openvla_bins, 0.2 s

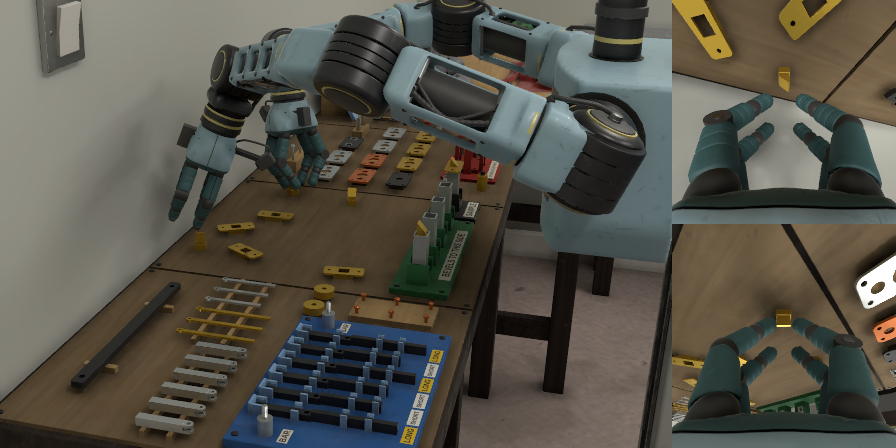R -65 -76 1660, 11 98 19, 82 -20 54, 16, tips 19 -15 131, 19 17 131, -19 16 131, -19 -16 131. L -217 -19 1430, -38 87 31, 7 36 -93, 22, tips 19 20 131, 19 -19 131, -19 -19 131, -19 19 131. Base. Camera 573, 2 -93 -37

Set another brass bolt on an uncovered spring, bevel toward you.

128 128 128 128 128 128 18 128 132 128 128 125 128 128 125 128 128 131 128 128 128 128 128 128 128 51 128 128 128 128 128 128 128 128 128 128 128 128 128 128 128
